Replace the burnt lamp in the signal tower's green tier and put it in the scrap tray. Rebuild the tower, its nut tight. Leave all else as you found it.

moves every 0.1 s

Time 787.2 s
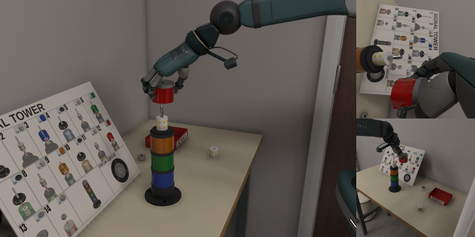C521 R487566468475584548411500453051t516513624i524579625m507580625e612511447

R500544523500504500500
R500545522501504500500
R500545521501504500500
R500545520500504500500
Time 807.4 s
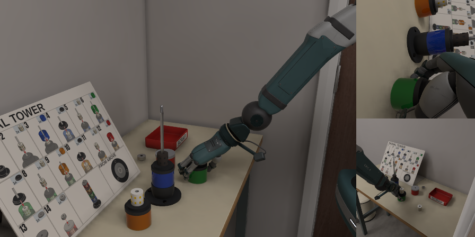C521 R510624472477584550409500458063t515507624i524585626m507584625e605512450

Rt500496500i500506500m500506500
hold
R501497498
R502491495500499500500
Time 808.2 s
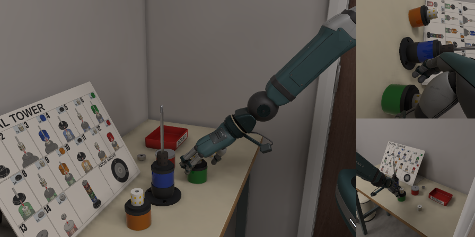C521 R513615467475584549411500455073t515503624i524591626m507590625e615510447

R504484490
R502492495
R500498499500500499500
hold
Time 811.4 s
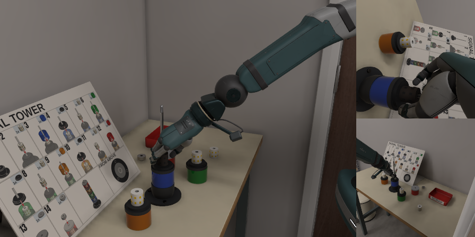C521 R488602450463580547421500438028t515517625i515576625m506543574e604512446

hold
hold
hold
Rt500505500i500495500
hold
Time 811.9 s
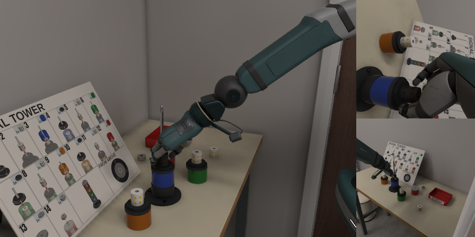C521 R487602450463580547421500438024t515519625i515574625m506543574e603512446

Rt500505500i500495500
Rt500505500i500495500
Rt500505500i500495500
Rt500505500i500495500
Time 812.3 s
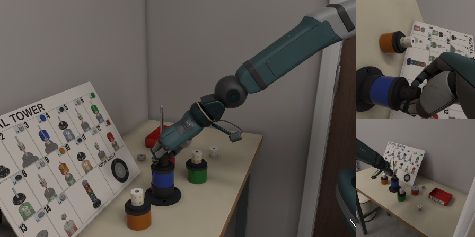C521 R487602450463580547421500438015t515525625i515568625m506543574e603512446

Rt500505500i500495500
Rt500506500i500495500
Rt500503499i500497499
Rt501508497i501492497m500500499
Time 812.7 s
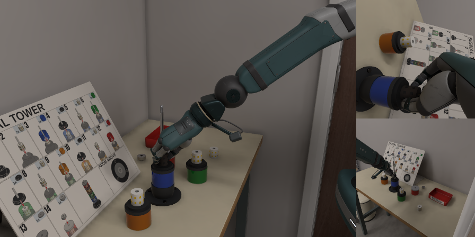C521 R487602450463580547421500438012t515528625i515566626m506543574e603512446

Rt501514496i502486496m500500497
Rt501516495i502485495
Rm500500497
Rm500500497
Rm500500497
Rm500500497
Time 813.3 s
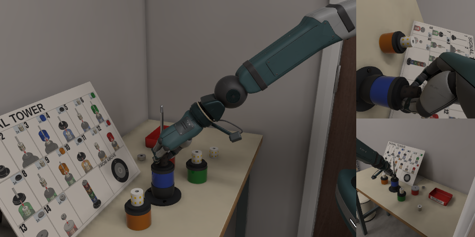C521 R487602450463580547421500438010t515529624i515565625m506544569e603512446

hold
Ri502485496m500500497
hold
R500495500m500500497
R500486500
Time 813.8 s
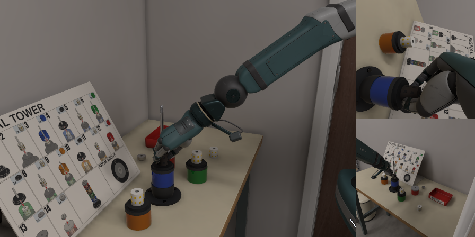C521 R487602450463580547421500438010t515529624i515565625m506544565e604512446

R500475500
R500467500m500501499
R500462500
R500461500
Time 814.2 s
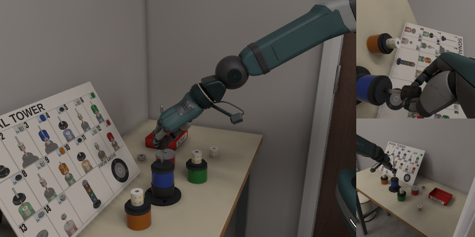C521 R487589450463580547422500438010t515529624i515565625m506544563e610511446

R500461501
R500462501
R500462500
R499461500
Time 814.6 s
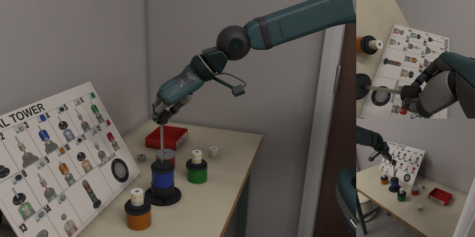C521 R488572450463580547421500438010t515529624i515565625m506545563e614510446

R500465501
R500471502
R500481508500501499500
R500494518501503497500
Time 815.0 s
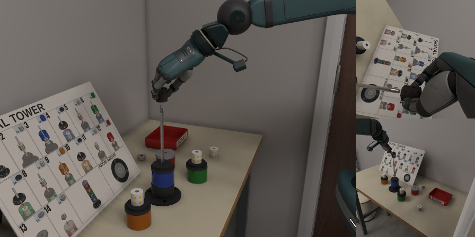C521 R488560451464580547421501439010t515529624i515565625m506545563e616510446

R501507530502504494500
R501519539502505493500
R501525546502506492500
R502528549502507491500
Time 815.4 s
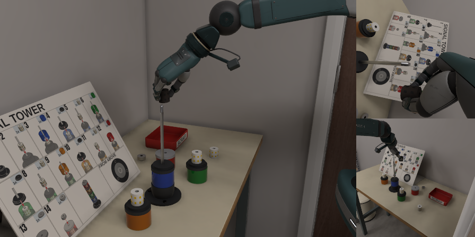C521 R488567466475582552417510445010t515529624i515565625m506545563e611511447

R502528550502507491500
R502528550502506491500
R502528550501506491500
R503528550501506491500
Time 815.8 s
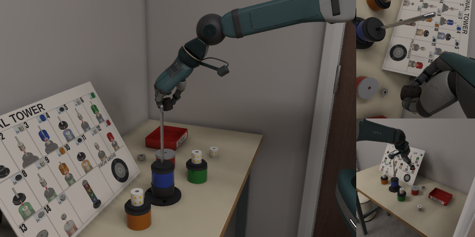C521 R490579486491583554415522453010t515529624i515565625m506545563e602513452

R503528550500506491500
R503528550500506492500t500514496i503484495
R502528550500505492500
R503528550499505491500
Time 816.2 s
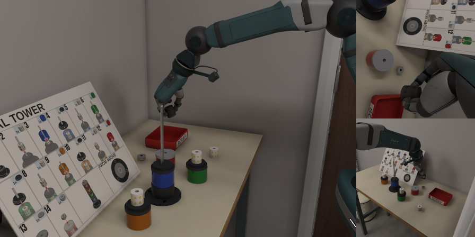C521 R491591506507584554415533460010t515529624i516565625m506545563e591518460

R503528550499504491500
R502529550499504492500
R502528549498504493500
R503527548498504493500
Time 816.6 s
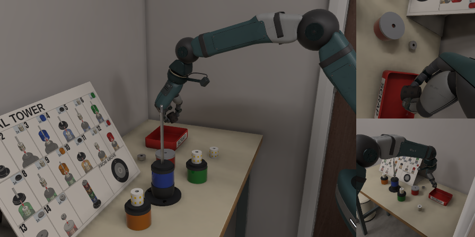C521 R492603526520584551417542464010t515529624i516565625m506545563e580528471

R503523542498503493500
R502517531498502495500
R502511519
R502504509500500499500
